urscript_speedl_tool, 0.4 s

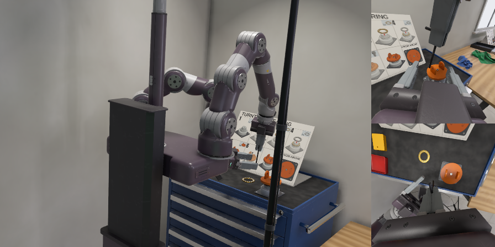R 341 490 1669, -4 98 21, 93 11 -35, 4. L 317 559 1674, 98 12 17, 14 17 -98, 72. Base. Camera 701, 1 24 97, 100 -6 0

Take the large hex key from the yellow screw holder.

speedl(in_tool([0.011, 0.025, 0.002, -0.04, -0.08, -0.28]), a=5) # right
rq_move(255) # right
speedl(in_tool([-0.056, 0.064, 0.003, 0.12, -1.17, -0.42]), a=5) # left
rq_move(38) # left
set_base([0.000, 0.000, 0.000])
